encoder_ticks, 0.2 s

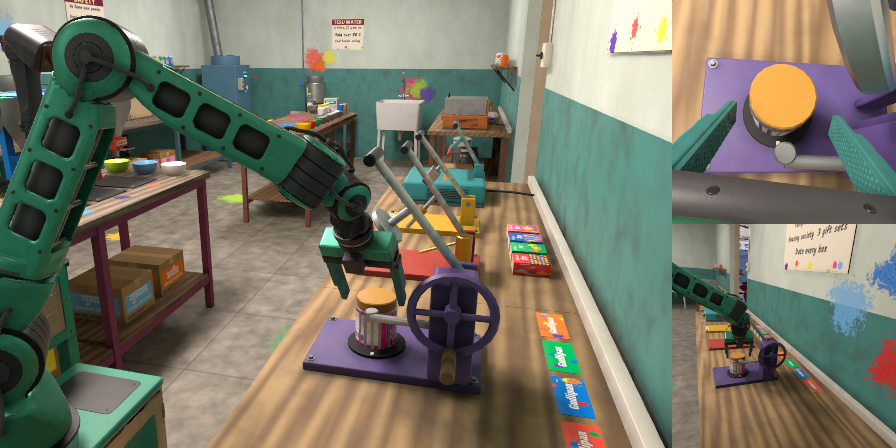R joints -36 19 -19 108 -39 29 -38, 756 316 148, 10 52 -85, 99 -12 4, 104. Camera 921 -630 587, -23 93 -29, 97 25 0
1633,2266,1829,3274,1608,2381,1613,104

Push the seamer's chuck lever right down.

1601,2200,1819,3260,1674,2449,1603,90
